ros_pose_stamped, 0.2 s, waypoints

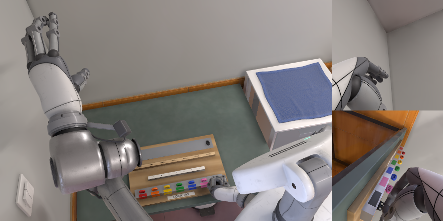R 405 -198 52, 81 -51 -29, 53 85 -2, 0, tips 19 46 123, 19 56 124, 7 49 67, -12 46 60. L 504 146 853, 77 -62 -17, -35 -19 -92, 104, tips 9 10 133, 25 -112 135, 6 -113 135, -11 -113 131. Base. Camera -7 313 1235, 52 -39 -76, -66 -75 -8
right_pose: {position: {x: 0.4050, y: -0.1979, z: 0.0522}, orientation: {x: 0.216, y: 0.774, z: -0.171, w: 0.569}}
right_gripper: {position: 0.0000}
right_thumb: {thumb_x: 0.0188, thumb_y: 0.0461, thumb_z: 0.1230}
right_index: {index_x: 0.0195, index_y: 0.0564, index_z: 0.1238}
right_middle: {middle_x: 0.0073, middle_y: 0.0487, middle_z: 0.0673}
right_ring: {ring_x: -0.0116, ring_y: 0.0464, ring_z: 0.0603}
left_pose: {position: {x: 0.5036, y: 0.1462, z: 0.8526}, orientation: {x: -0.452, y: 0.617, z: -0.624, w: 0.164}}
left_gripper: {position: 0.1037}
left_thumb: {thumb_x: 0.0088, thumb_y: 0.0099, thumb_z: 0.1331}
left_index: {index_x: 0.0249, index_y: -0.1124, index_z: 0.1349}
left_middle: {middle_x: 0.0065, middle_y: -0.1126, middle_z: 0.1353}
left_ring: {ring_x: -0.0113, ring_y: -0.1132, ring_z: 0.1313}
base: {forward: 0.0000, left: 0.0000, turn_left: 0.000}

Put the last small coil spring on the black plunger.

right_pose: {position: {x: 0.4059, y: -0.1986, z: 0.0523}, orientation: {x: 0.216, y: 0.774, z: -0.171, w: 0.570}}
right_thumb: {thumb_x: 0.0209, thumb_y: 0.0601, thumb_z: 0.1160}
right_index: {index_x: 0.0226, index_y: 0.0434, index_z: 0.1158}
right_middle: {middle_x: 0.0072, middle_y: 0.0487, middle_z: 0.0672}
right_ring: {ring_x: -0.0111, ring_y: 0.0464, ring_z: 0.0608}
left_pose: {position: {x: 0.5038, y: 0.1462, z: 0.8524}, orientation: {x: -0.452, y: 0.617, z: -0.624, w: 0.164}}
